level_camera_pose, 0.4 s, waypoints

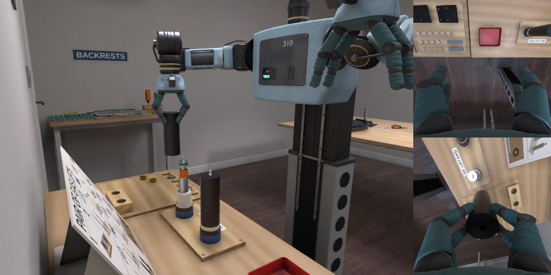R -109 120 833, -1 100 1, -98 0 -20, 25, tips 20 -19 129, 19 22 130, -19 24 131, -19 -23 131. L 242 4 448, 0 100 0, -51 0 86, 112, tips 19 66 131, 19 -66 131, -19 -66 131, -19 66 131. Base. Camera 416, 0 21 98, 100 0 0
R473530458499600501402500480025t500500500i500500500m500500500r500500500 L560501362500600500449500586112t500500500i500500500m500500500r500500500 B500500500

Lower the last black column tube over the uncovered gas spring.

R481525453499600502402500480010t498521491i501464480m501462480r501538480 L561501362500600500449500586112
